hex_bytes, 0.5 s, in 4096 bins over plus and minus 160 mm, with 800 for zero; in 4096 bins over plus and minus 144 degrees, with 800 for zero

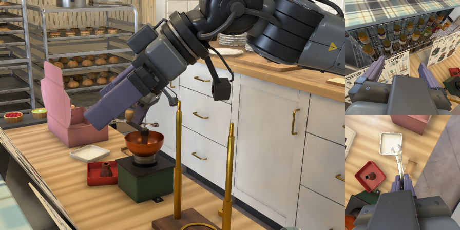R -110 433 1277, -40 90 14, 36 1 93, 12. L -88 160 541, -76 64 1, 2 0 100, 94. Base. Camera 564, 0 31 95, 100 -1 0

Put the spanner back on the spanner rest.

75F92CBD375E7FE95EFFF800800800800800800000800800800
